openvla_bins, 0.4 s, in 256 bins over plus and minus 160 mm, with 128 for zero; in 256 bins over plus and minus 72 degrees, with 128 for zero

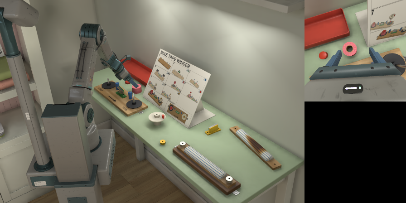R -112 -115 2210, 59 55 59, 37 47 -80, 88. Base. Camera 1141, -6 -85 -53

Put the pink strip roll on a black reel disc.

125 121 143 128 130 130 203 128 128 128
